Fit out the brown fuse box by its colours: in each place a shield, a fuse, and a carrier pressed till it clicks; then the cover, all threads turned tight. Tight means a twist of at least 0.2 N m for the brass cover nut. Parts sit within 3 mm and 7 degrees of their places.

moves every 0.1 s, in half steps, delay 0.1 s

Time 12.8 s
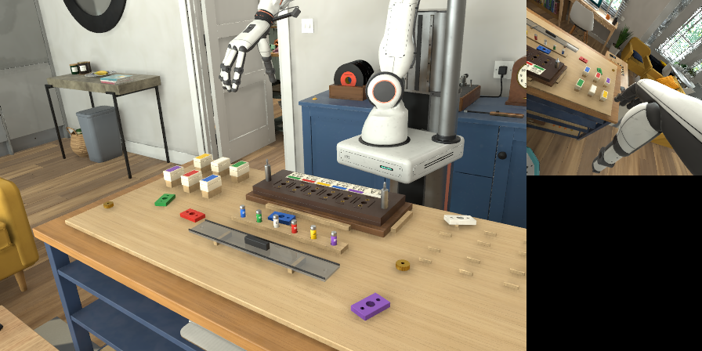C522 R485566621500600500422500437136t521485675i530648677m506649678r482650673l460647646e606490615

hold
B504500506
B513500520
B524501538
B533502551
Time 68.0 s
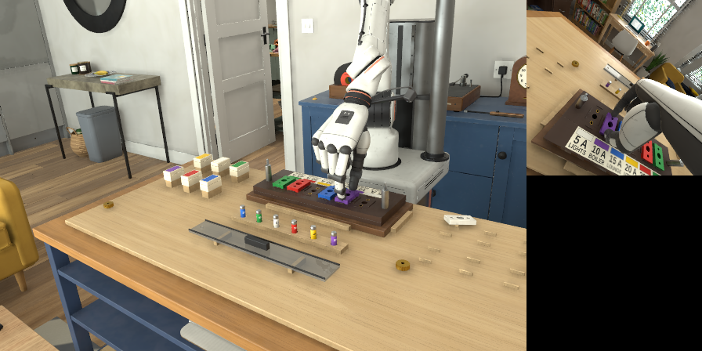C522 R541609494499600499438499421018t520541675i522597677m509564589r486560580l469559572e584502614

Rt502495501i500501500m500499508r500498505l501498505
R502496500t501486502i499511501m500497512r500497511l502496508
R502492502t501483501i499513501m500498508r500498506l501498509
R500486502t500489501m500500503r500500503l500499506
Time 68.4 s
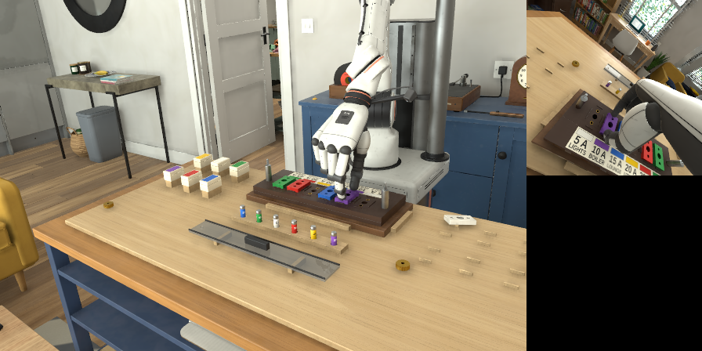C522 R542609494500600500438500421033t521528677i521606678m509560601r486558589l470556581e584502614

R498482502t500496500i500503500m500501505r500500503
R500476500l500500502
R500468500i500499500r500500503
R500464502r500500502
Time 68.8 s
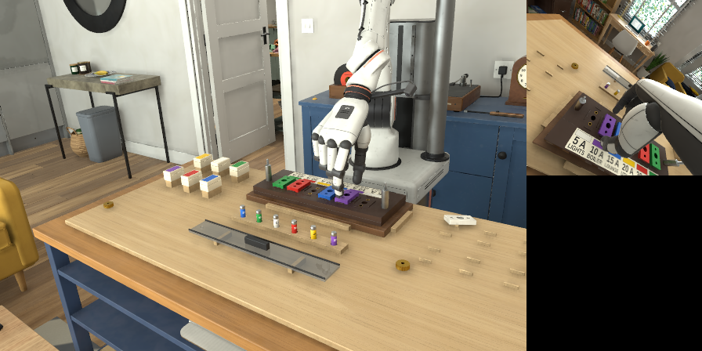C522 R542604494500600500438500421039t521524677i521609678m509561605r486558592l469556584e585503616

R498476502
hold
hold
hold
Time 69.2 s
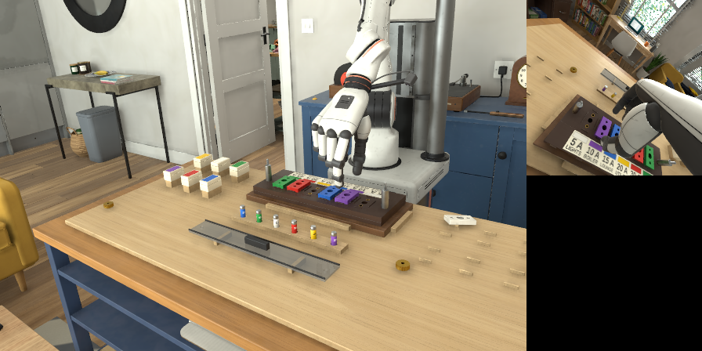C522 R542601494500600500438500421039t521524677i521608678m509561605r486557593l469556585e585503617

R515490496498506500500t500498500i500503500
R532480490498514500500t500497500i500504500
R553464481496522501500t500497500
R568456473496530501500
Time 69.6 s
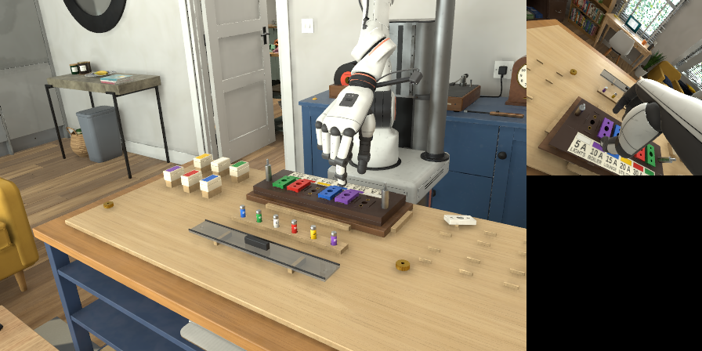C522 R546598492500600499433499426043t521522677i521611678m509561606r486557593l469556585e583503618

R581456469496536501500
R587464468494538501500
R587480468494536501500
R585498470496536499500
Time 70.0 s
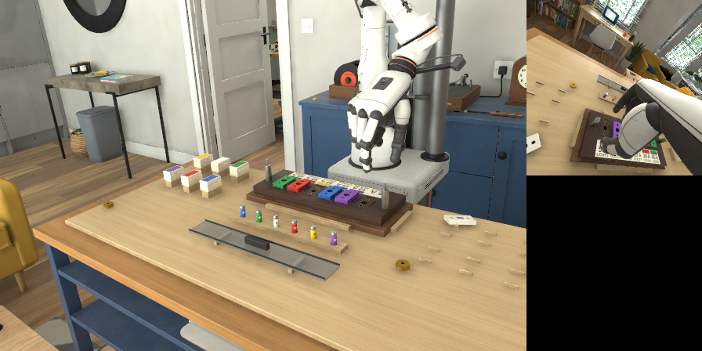C522 R564589485497600494416494447044t521521677i521612678m509561606r486557593l469556585e580502609

R587518468496538499500
R585538468496536499500
R583556469496534499500
R579568471494534499500
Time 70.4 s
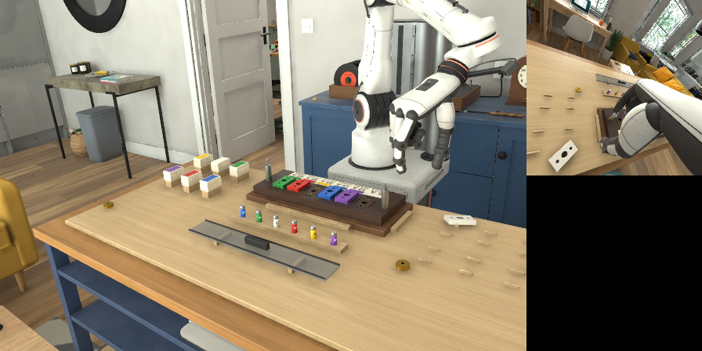C522 R582594478494599491404491473044t521521677i521612678m509561606r486557593l469556585e586503589

R570576474496530499500
R558572478496524497500
R542556486496516497500
R527538494498510498500
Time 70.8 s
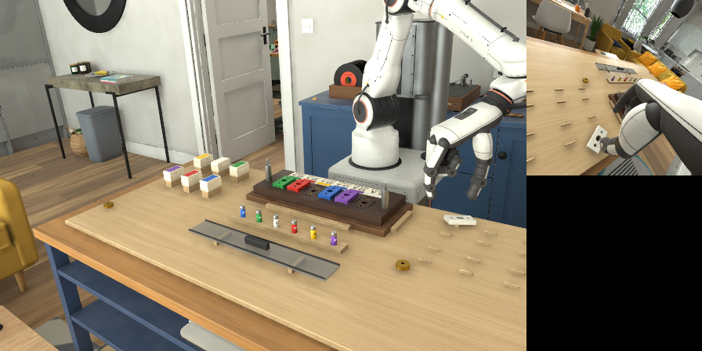C522 R597609472491599489401490494044t521521677i521612678m509561606r486557593l469556585e595508571

R510518497
R502506500500502498500
hold
hold
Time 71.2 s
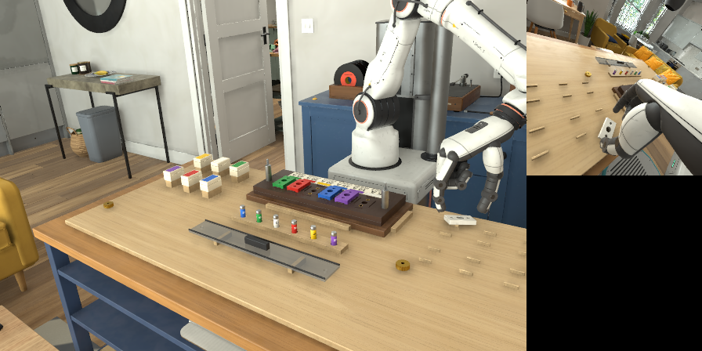C522 R599613472491599489400490498044t521521677i521612678m509561606r486557593l469556585e597509569

R499506508500500498500
R500514512502502498500
R501522510
R501526506
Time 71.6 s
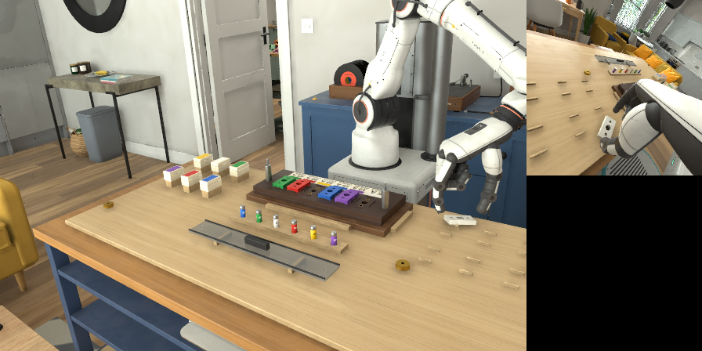C522 R600615473491599490400491499044t521521677i521612678m509561606r486557593l469556585e597510568

R499524504
R500516502
R498508500
R498504502
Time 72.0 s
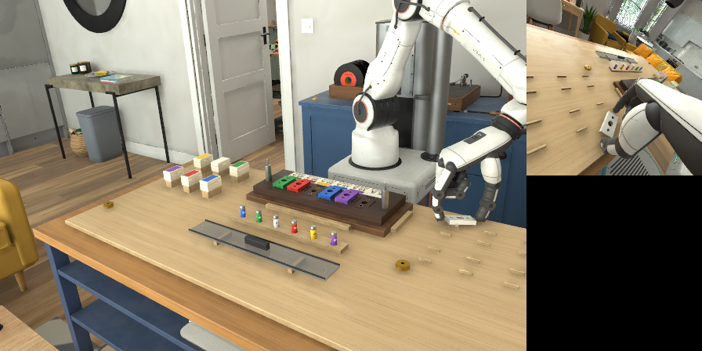C522 R600620473492599490400492499044t521522676i521612678m509561606r486557593l469556585e598510567

hold
Rt501499500
R498502502
R498494502t501498500
R498486502t500503500i500497500
